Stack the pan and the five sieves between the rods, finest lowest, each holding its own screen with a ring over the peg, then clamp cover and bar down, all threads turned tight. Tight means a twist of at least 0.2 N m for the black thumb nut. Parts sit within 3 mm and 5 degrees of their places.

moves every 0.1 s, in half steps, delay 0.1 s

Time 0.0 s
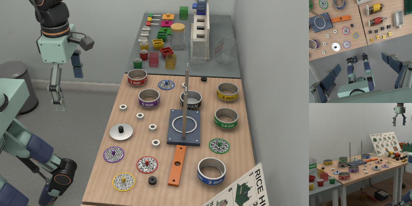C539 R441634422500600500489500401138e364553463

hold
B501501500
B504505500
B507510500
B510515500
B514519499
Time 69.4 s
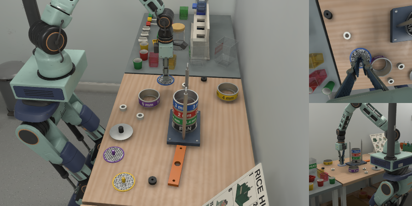C539 R509711553501600501501501400010e448579560

R489438411498508500500
R489438413498508502500
R489438411500508502500
R492438410500508502500
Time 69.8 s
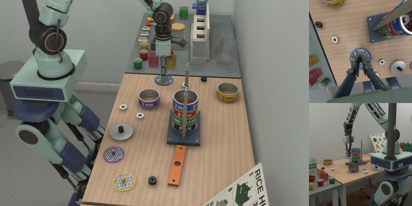C539 R507697533501600500495500400010e443569548

R496440408500508502500e483480465
R514450407498510500500
R532460408498512500500
R554474413500512502500
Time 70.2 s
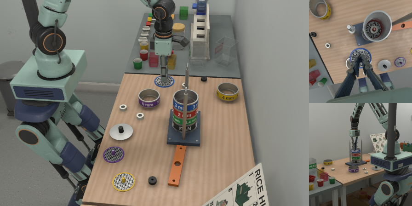C539 R508685513501600500488500401010e439565539

R569486420500512500500
R571498432498510500500
R564500441498510498500
R545508460
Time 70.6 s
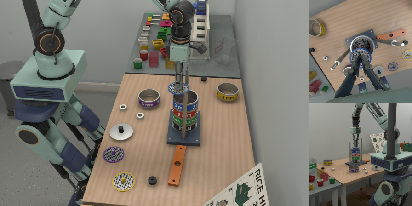C539 R522682496499600500479500402010e452571534

R526512478500504498500
R511508492
hold
hold
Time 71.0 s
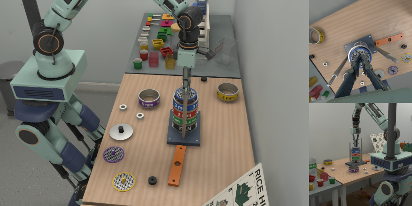C539 R527684491500600500476500403010e458576531

hold
R500516500
R500532500
R500542500e515516508
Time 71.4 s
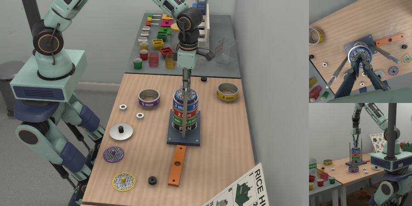C539 R527686491500600500476500403010e459576531

R500542500498500498500
R500536500
R500526500500500500513
R500514500
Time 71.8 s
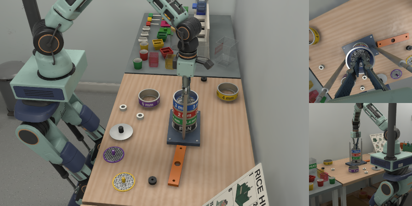C539 R527695491501600499476500403010e462580532

R500504500
hold
hold
hold
R500474500
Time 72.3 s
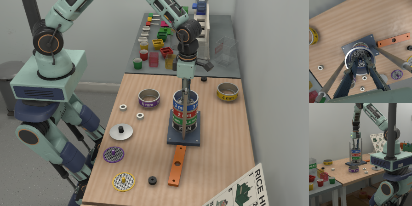C539 R527696491501600500476500403024e463580532

R498446500
R486430502
R471430504500500500523
R459454504
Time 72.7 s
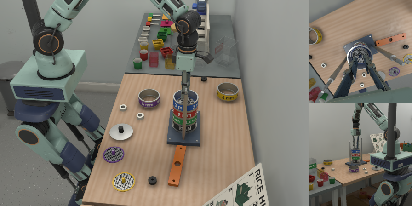C539 R526686492501600500477500403024e458576532

R455484505
R450518512500498502500
R442542519500496502500e478488513
R435564526500496502500e484492514
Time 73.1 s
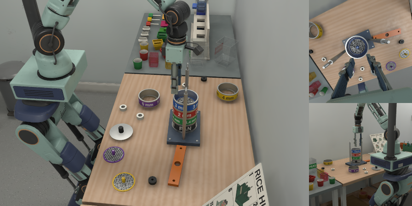C539 R516682493501600500477500403047e449569532

R433576530500494500500e490494511
R432580532500492500500
R430580532500494502500
R435578530500494502500
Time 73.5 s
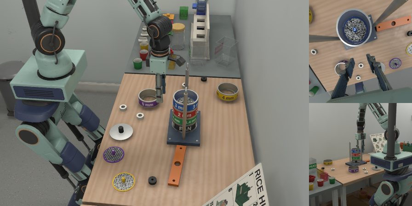C539 R501698499501600499482500402047e447567535

R432580532502494500500
R439572529502494500500
R446562524500494500500
R458548520
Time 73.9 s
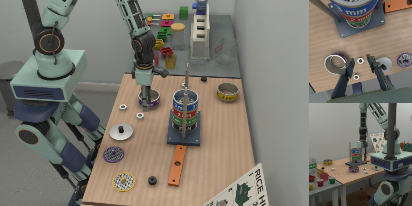C539 R487715506500600500486500401047e450569533

R474530512500498500500
R487516506
hold
R500500500
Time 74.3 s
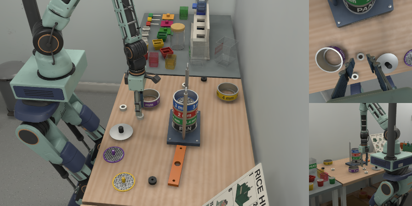C539 R480722509501600499488499401047e453571530

hold
R500502500
R502518500
R502534500
R500538498
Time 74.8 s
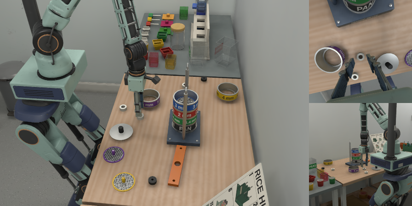C539 R480724509500600499488500401047e455572529

R500530500502498500500
R500516500
R500504500500500500500
R500500500
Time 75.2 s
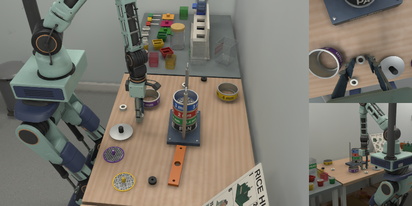C539 R480731509500600500489500401047e460576525

R500500500500500500460
R500500500500500500460
R500500500500500500460
R500500500500500500460
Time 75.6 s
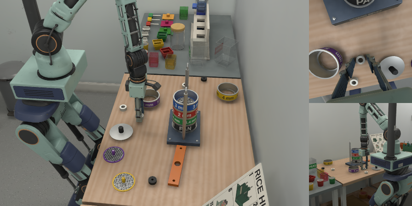C539 R480731509500600500489500401040e460576525

hold
hold
hold
hold
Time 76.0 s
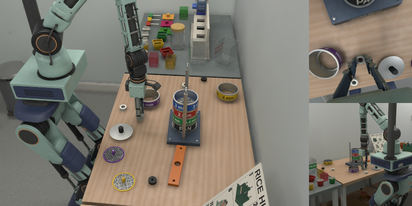C539 R480731509500600500489500401029e460576525

R504476499500502500500
R509448497e461472543
R519422493500504500500e445464552
R532410489500508502500e441464543
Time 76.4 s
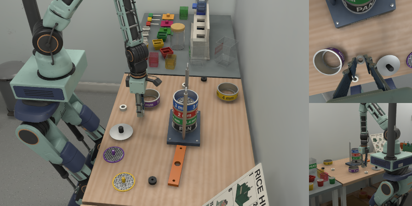C539 R482723508500600500488500401029e456573529

R543402484500508502500e443468532
R545404483498508502500
R549404481498508500500
R552410480500508500500
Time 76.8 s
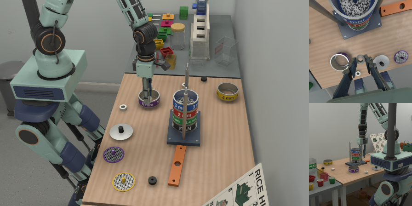C539 R491702505500600500481500402029e443566536

R565418474500508500500
R578436469
R593456464500504500500
R597476462e567544498
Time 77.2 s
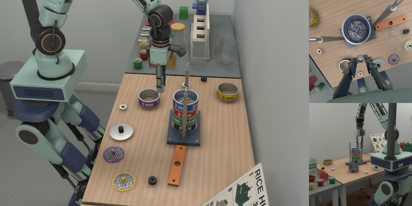C539 R506685499500600500477500403029e442565535

R592492466e569548497
R577502471
R554508478
R530514488
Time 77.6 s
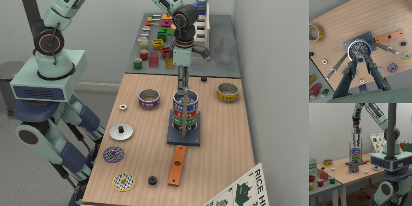C539 R524684492499600500476500403029e456574533

R513510496
hold
hold
hold
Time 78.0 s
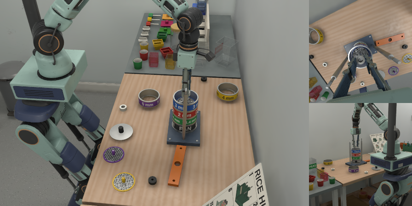C539 R527685492500600500476500403029e459577532

R500514500
R500528500
R500536500
R500536498
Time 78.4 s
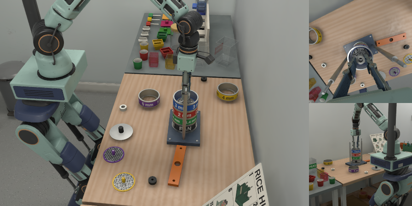C539 R527690492500600500476500403029e460578532

R500530500498500500500
R500524500498500502510
R500512502500500502509
hold
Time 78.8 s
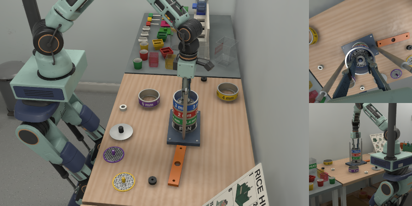C539 R527696492499600499476499403036e463581532

hold
hold
hold
R500474500
R502448500
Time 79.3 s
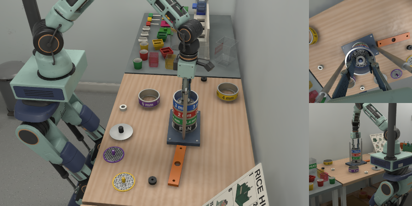C539 R527696492499600500476499403038e463581532

R511430508500500498500
R526430518500500498500
R551456534498502498500e507510517
R575494550499502496540e529536525
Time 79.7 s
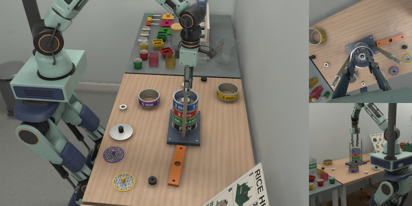C539 R530682493501600500476500403038e459577533

R586526560499500496540
R584542558499502494540
R580548559499502492540
R577552563499502492540
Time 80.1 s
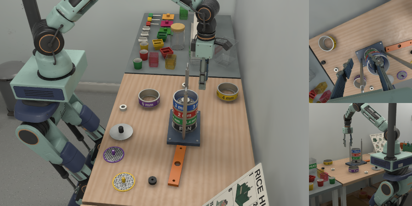C539 R547685505504600498475499403064e467587537

R573554566499502492537
R568558569499502492500
R562558570499502492500
R557560574499502492500
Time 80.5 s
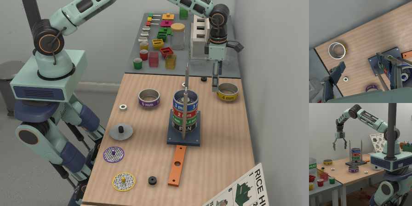C539 R563696520508600497474499404115e475601541

R553562577499502492500
R549562574499502492500
R544556570499500492500
R540550559499500492500
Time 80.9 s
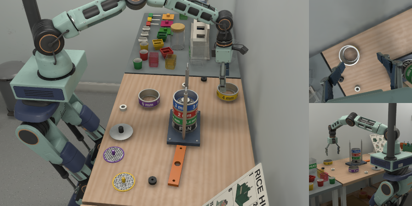C539 R574710536513599496472500404115e481617545

R528538539499502494500
R517528521
R509514507
hold
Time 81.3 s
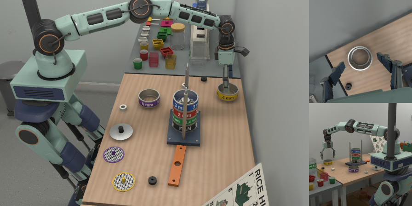C539 R580718546516599495471499404115e484630545

hold
hold
R500514500500500498500
R500528500
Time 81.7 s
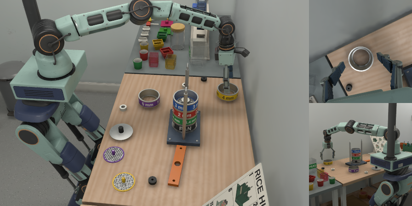C539 R581719546516599495471500404115e484631545

R500536500
R502534500
R500530500
R500524500500498498500
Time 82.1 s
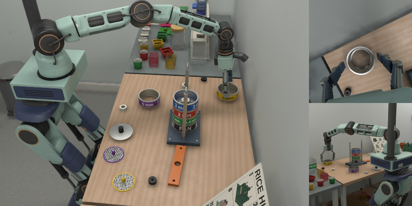C539 R581726546517598495471500404115e484634545

R500512500
R500502500500500500500
hold
R500500500500500500460
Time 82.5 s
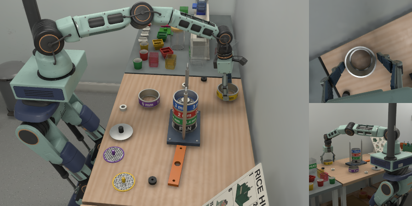C539 R581729546518598495472500404115e484635545

R500502500500500500460
R500500500500500500460
R500500498500500500460
R500500500500500500490
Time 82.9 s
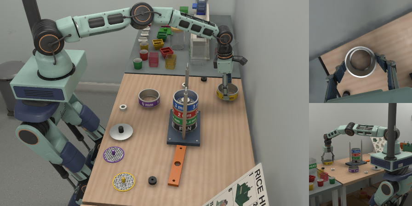C539 R581729546517598495472500404095e484636545

R500500500500500500490
R500500500500500500490
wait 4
R497484495e496486510
R492464489e489462517
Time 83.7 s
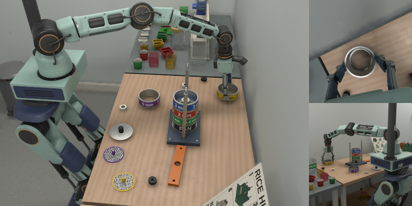C539 R581729546517598495472500404095e484636545

R479438479
R467422465
R461416453500504502500
R458418445500510502500
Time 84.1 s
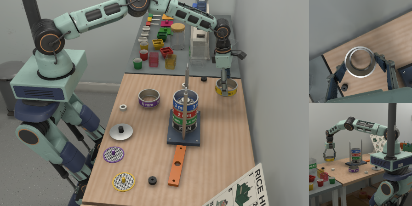C539 R577717541518598496472501404095e480621549

R457422435500516502500
R459426427498524502500
R462434419498530502500
R462440417500532502500e479458489
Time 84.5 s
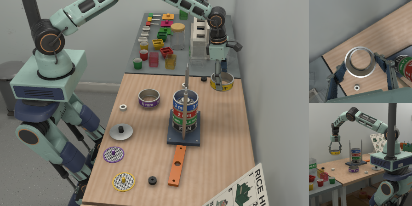C539 R568700527517598493461501408095e474603548

R460442415500532502500e481464489
R454444418498532502500
R440452428498530502500
R425460436500526502500
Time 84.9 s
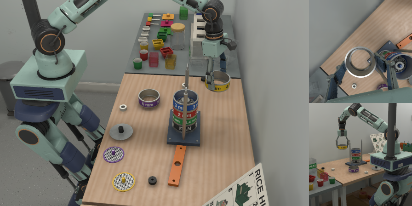C539 R559687509515598489440500420095e469593545

R411472446500522500500
R405484457498518502500
R410492468498516502500e454460509
R423498474500512502500e463470506
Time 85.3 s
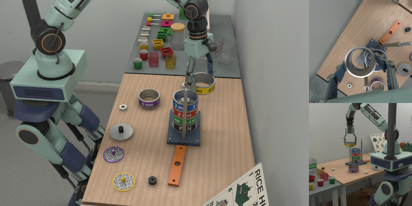C539 R540681496513598487427501432095e459580545

R446508480500508502500
R470514487
R488512496500502502500
hold
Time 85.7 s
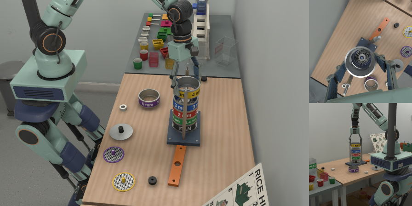C539 R527682492512598486422500437095e453576545

hold
hold
R502510500
R502522500
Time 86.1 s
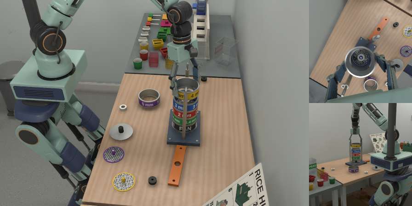C539 R527683492511598486422500437095e453576545

R500524500
R500518500
R500512500
R500508500500500500513
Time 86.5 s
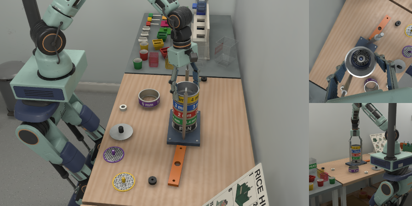C539 R527688492511598486422500437095e455577545

hold
hold
hold
hold
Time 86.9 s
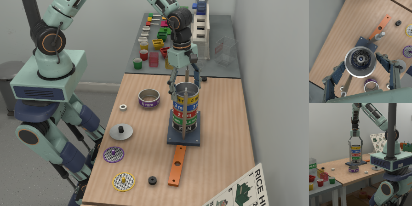C539 R527688492511598486422500437108e456578545

hold
R500476500
R498450498
R491426493
R483416481502500502460
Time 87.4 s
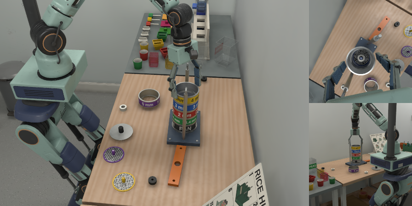C539 R527683492511598486422500437108e453576545

R463438462504498503460e471470477
R446472443505496505460
R436504431507496507460
R432526429507496507460
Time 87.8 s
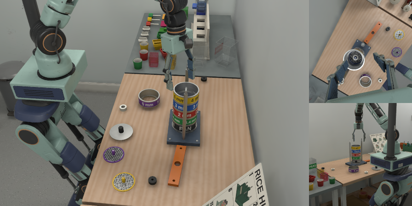C539 R519670484510599488423500436087e446569540

R434538429507496505460
R436542429505496505471
R438546428503498505500
R440550428503498505500e527514456
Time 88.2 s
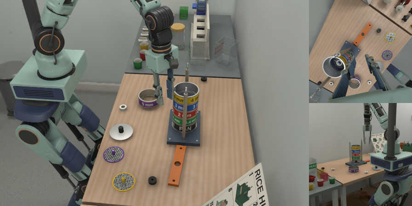C539 R505677468506600494425500434030e447567529

R444552429503498505500e532520452
R446554427503498505500e533522446
R450554430e529524442
R448558427502498502500e528526438
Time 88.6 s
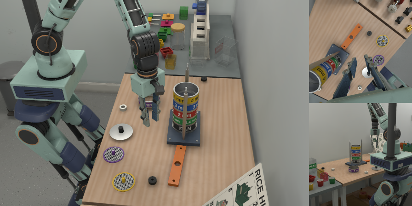C539 R492689452502600497426500433030e454571518

R450558432e526530435
R450562432
R449568437500500502500
R452568444502498502500
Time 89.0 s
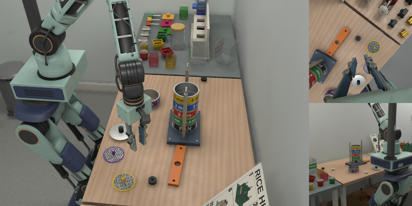C539 R481702436501600499427500432030e460578503

R456568455
R461564466
R473548478
R482532485
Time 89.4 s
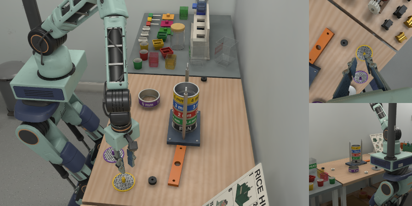C539 R471717426500600500427500431030e463586488

R489516492
hold
R500500502
hold
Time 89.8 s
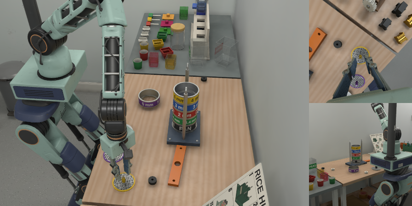C539 R468722424500600499427500431030e463588484

R502502500
R500518500
R500534500e514524490
R500538500
